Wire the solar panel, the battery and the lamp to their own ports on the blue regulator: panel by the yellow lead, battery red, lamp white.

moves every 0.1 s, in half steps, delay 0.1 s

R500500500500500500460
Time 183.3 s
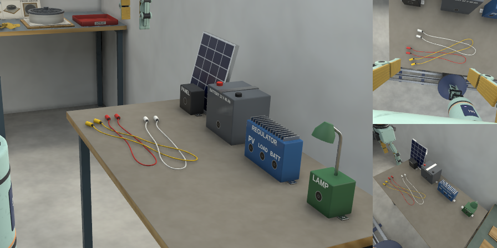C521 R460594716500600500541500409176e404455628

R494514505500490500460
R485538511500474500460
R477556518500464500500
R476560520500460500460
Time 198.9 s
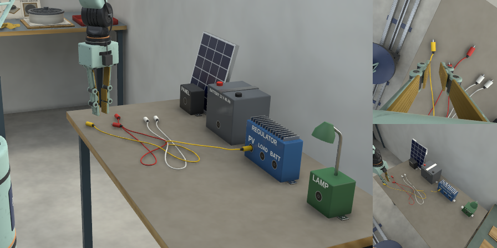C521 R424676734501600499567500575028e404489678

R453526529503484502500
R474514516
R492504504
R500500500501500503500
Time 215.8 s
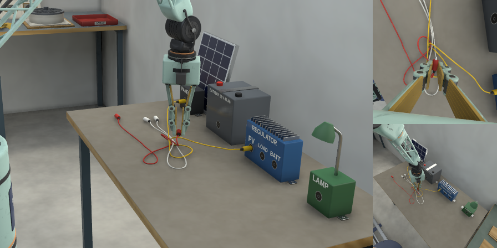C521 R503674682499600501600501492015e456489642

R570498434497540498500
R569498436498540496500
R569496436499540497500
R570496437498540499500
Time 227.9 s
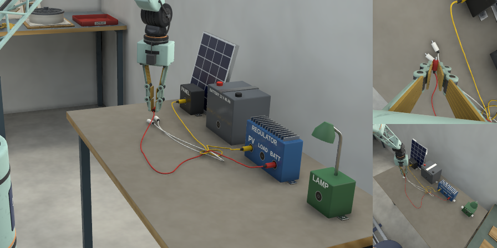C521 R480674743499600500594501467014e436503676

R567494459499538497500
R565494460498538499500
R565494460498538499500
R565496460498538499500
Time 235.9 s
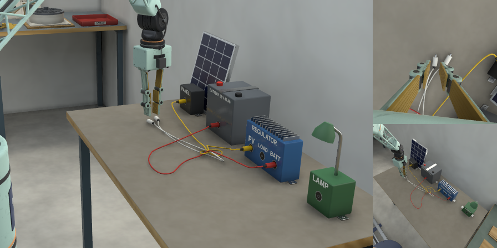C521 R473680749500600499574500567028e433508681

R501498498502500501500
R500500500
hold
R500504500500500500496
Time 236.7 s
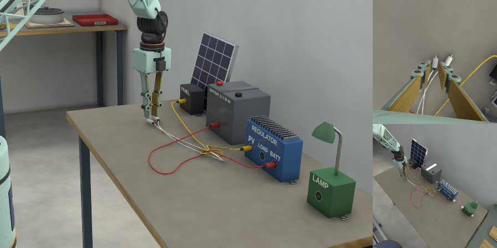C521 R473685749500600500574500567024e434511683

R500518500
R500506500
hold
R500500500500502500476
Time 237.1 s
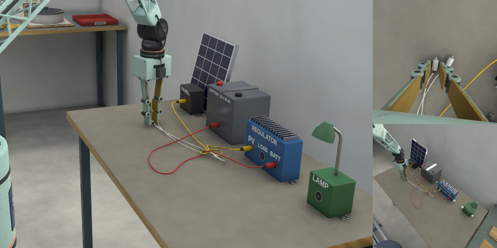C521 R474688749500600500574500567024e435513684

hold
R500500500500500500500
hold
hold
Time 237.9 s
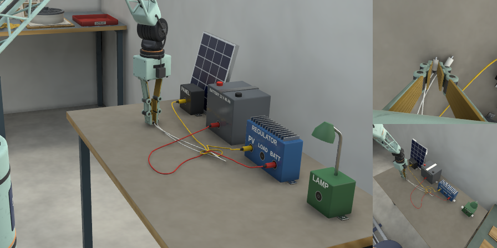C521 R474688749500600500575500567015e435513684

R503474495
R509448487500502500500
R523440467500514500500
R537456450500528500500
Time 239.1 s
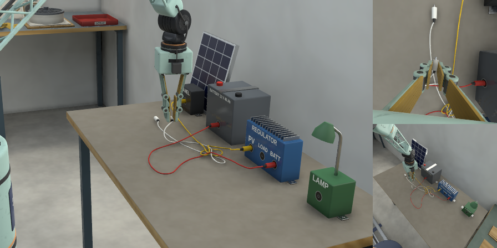C521 R496675718499600501599500517015e448498661

R553494427497538501500
R553496427497538501500
R552496429497536498500
R552496429497538498500
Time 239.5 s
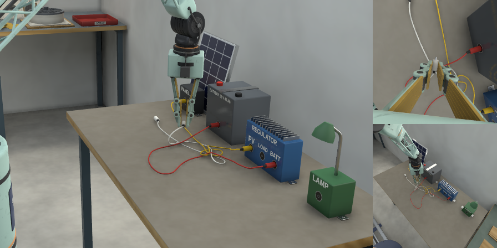C521 R507674703499600501599501489015e456496652

R552496429498538499500
R553496427498538499500
R552496429498536499500
R552496429498538499500
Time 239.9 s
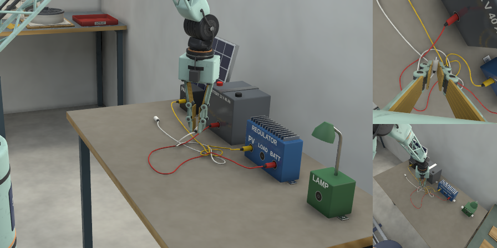C521 R518673688500600501593501463015e462495642

R553496427497538501500
R553496427497538501500
R552496429498538499500
R552498429497538498500
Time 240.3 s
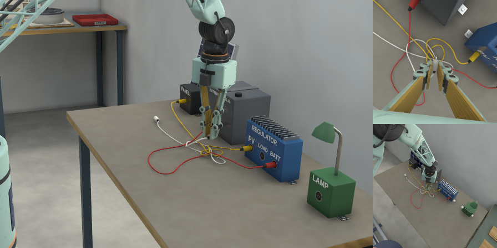C521 R528673673499600501579502439015e469495632

R553500430497538498500
R555504431498538499500
R557512432498538499500
R556522437498536499500
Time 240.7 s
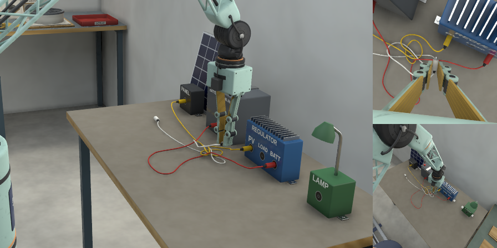C521 R540673659499600501559501419015e476497623

R560530452497528498500
R563528468498520496500
R556520490499512497500
R545510505499504497500
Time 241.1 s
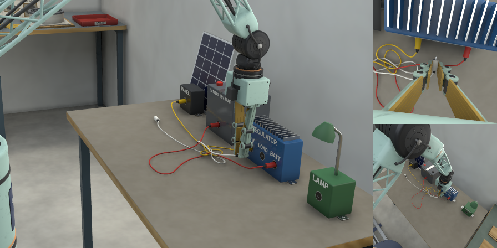C521 R552678650499600500542501409015e484504619

R526502508
R509500504
hold
hold
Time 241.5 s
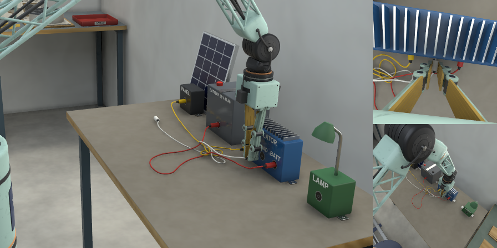C521 R557679651500600500542500409015e485506620

R505500503
R511500505
R514500507
R514500507
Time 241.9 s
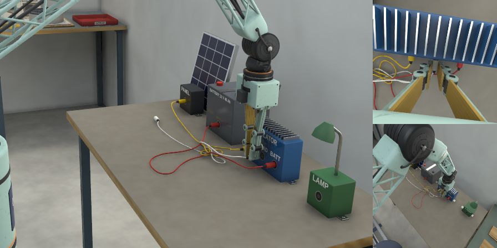C521 R558679651500600500542500409015e486507620

R514500507
R513502506
R514498507
R516500509
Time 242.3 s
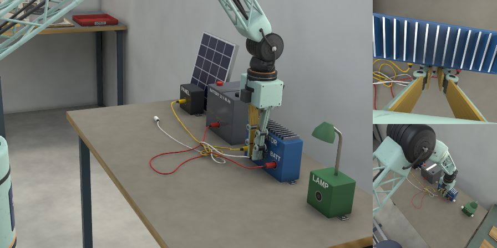C521 R560679652499600500542500409015e487509620

R518500510
R519500511
R514500507
hold
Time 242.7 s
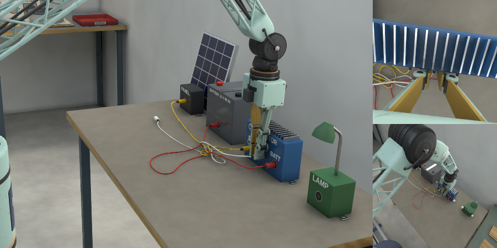C521 R562679653498600499542500409015e488510621

hold
R505500503
R497500501
hold
hold
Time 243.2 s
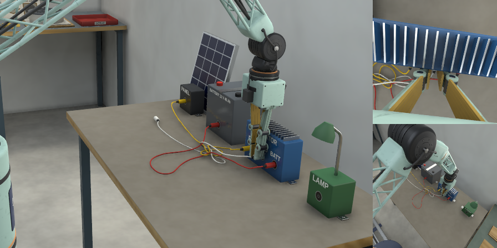C521 R562679653500600500542500409015e487508620

R497498501
hold
hold
R500500500
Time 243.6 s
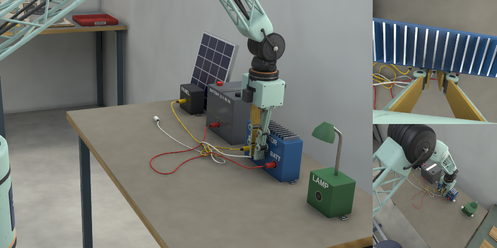C521 R562679653500600500542500409015e487509621

hold
hold
hold
R500500500500500500513
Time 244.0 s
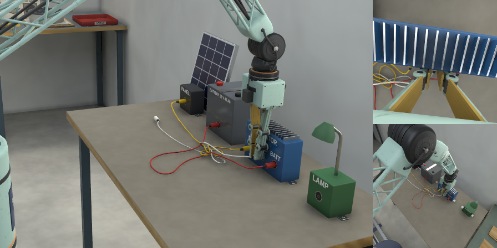C521 R562679653500600500542500409015e487509621

hold
hold
hold
hold
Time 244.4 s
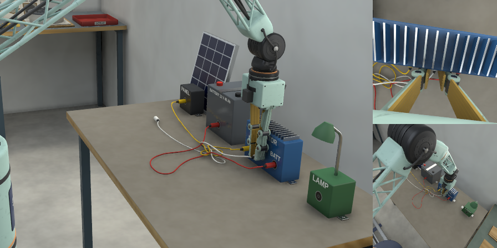C521 R562679653500600500542500409028e487509621

hold
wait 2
R491474496
R478450492
R461442485501496498500
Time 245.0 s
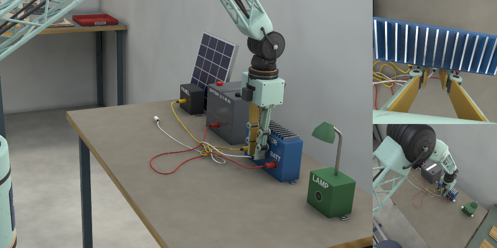C521 R560674652500600500542500409028e485505619

R449460486500492500500
R438478506499484502500
R432486535499476502500
R431496569498468503500
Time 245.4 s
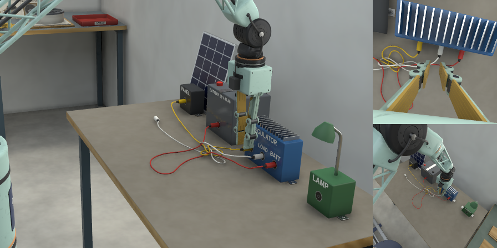C521 R548668653501600501551500414028e476495620

R432502587498464503500
R436504596499464502500
R437502598499464502500
R438500596502462501500
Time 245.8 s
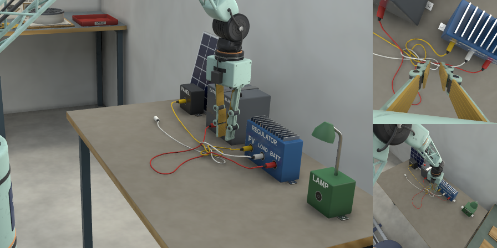C521 R534668672501600499572499430028e468494632

R437504598502462501500
R438504596503462502500
R439502599502462504500
R438502596502462504500
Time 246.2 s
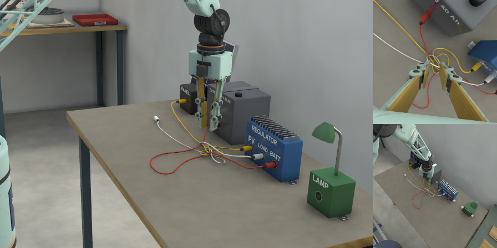C521 R521669692501600499588499453028e461495645

R436504597502462501500
R436504597502464501500
R437504598502464501500
R438504596503462502500
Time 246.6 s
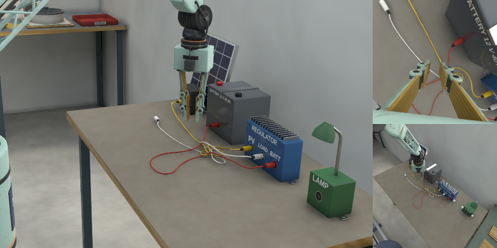C521 R508670713501600498598499478028e452498657

R438504596503462502500
R438504596503462502500
R438506596503464502500
R438514596504464501500
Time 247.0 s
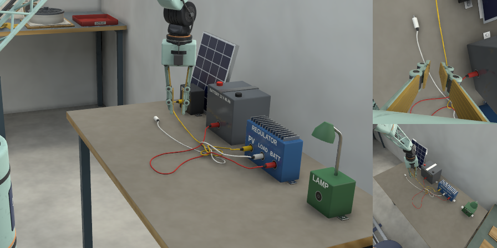C521 R495671733500600499600500506028e444502669

R440520594503464499500
R442528587502464501500
R451534578503468502500
R461534563504476501500
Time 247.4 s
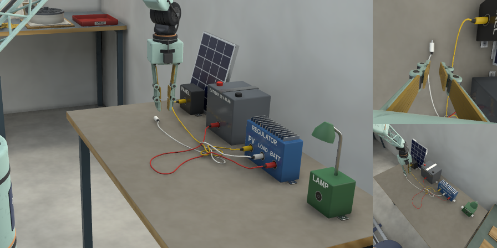C521 R483676751500600498595500531028e437510680

R470528547504486501500
R483514525
hold
R501498498
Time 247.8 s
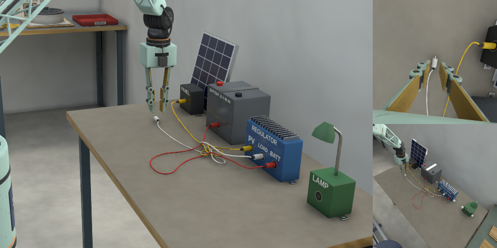C521 R479679757500600499593500537028e435513685

R501500498502500501500
hold
R501504498
R499522497500502500500
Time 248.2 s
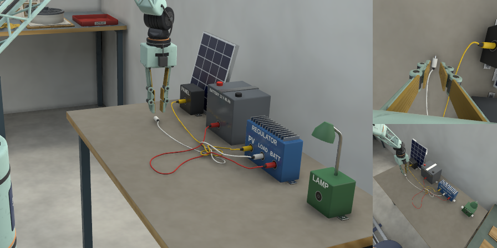C521 R479680757500600500593500537028e435513684

R499540494
R498546496500502500500
R499536497
R498520499
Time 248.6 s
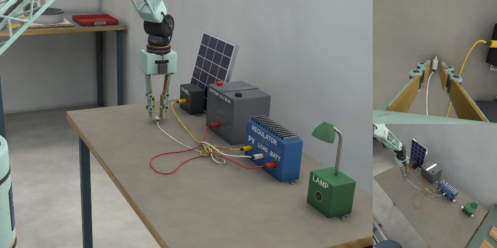C521 R479688756500600500593501536028e437518687

R500508500
hold
R500500500501500498472
hold
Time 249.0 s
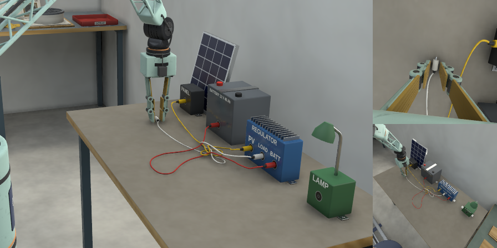C521 R479689756500600500593500536026e437518687

hold
hold
hold
hold
R503472495
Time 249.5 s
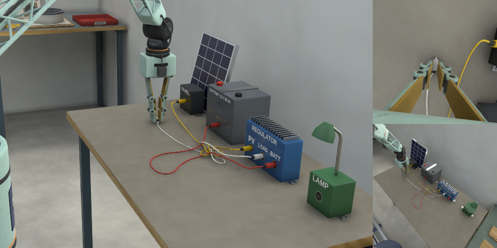C521 R478689756500600500593500536014e437518687

R507448486500502500500
R520438460501508498500
R533456438501516496500
R542474415502520494500
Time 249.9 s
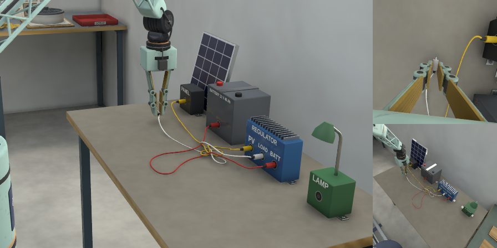C521 R481680751502600501595498532014e437508680

R547484404501524491500
R549492400500524490500
R551496399498524489500
R551496399495524489500
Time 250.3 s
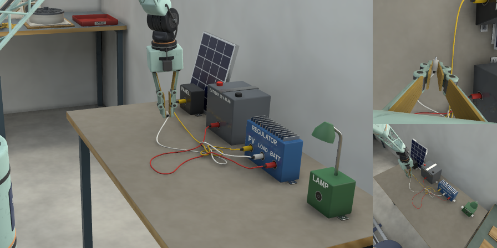C521 R491676731508600503598492516014e441499668

R549496400495524489500
R551496399495524489500
R551496399496524488500
R551498399496524488500
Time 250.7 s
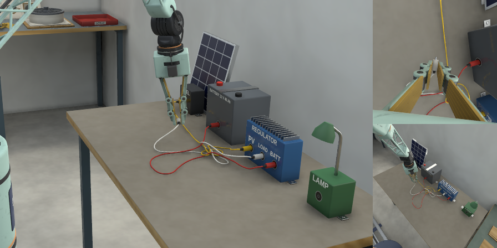C521 R502676710515599501599485499014e446494658

R551496399495526489500
R551496399495526489500
R552496400494524488500
R552496400494524488500
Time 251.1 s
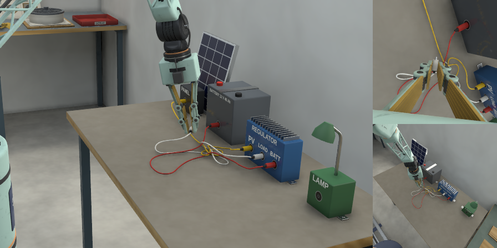C521 R512675689522598497596478481014e451490649

R552496400494526488500
R553496398494526488500
R551496399492524490500
R552496400491524489500
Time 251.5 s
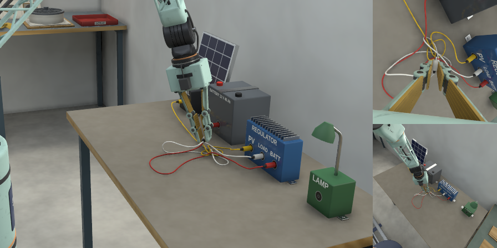C521 R522674668527596491589471465014e457489640

R552496400491524489500
R553496398491526489500
R553498398491526489500
R553496398491524489500
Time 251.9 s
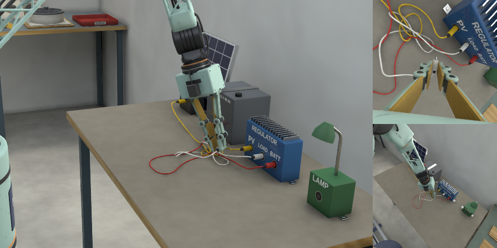C521 R533673647530594482580465452014e463489631

R553496398491524489500
R553496398490526490500
R553496398490526490500
R553496398490524490500
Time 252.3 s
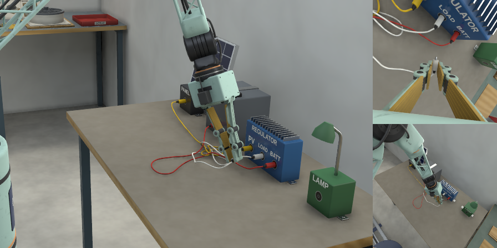C521 R543673626531591473568458440014e471491622

R553494398488524489500
R555496399488524489500
R556498402487524491500
R562504404488524492500
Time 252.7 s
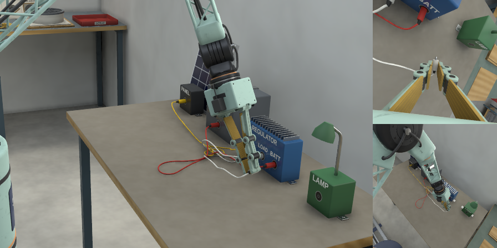C521 R554672605531588462555452432014e478494614

R570510412488524492500
R578524430488524492500
R586534450487522491500
R588534471488516492500
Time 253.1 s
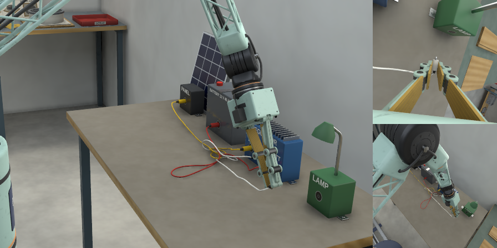C521 R568675588525584452541446426014e490506609

R583528489492510494500
R568516503495504494500
R552508512
R529502511
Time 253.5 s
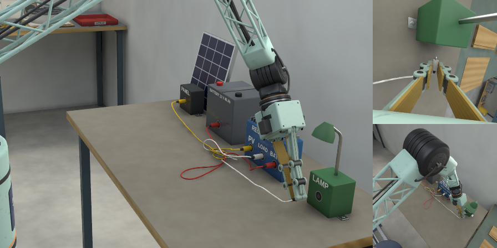C521 R583680586522581447534442426014e497517610

hold
hold
R502500501
hold
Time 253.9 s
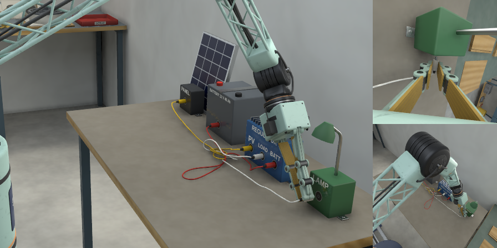C521 R585680587525581447534441427014e497518610

hold
hold
R503500499
hold
hold
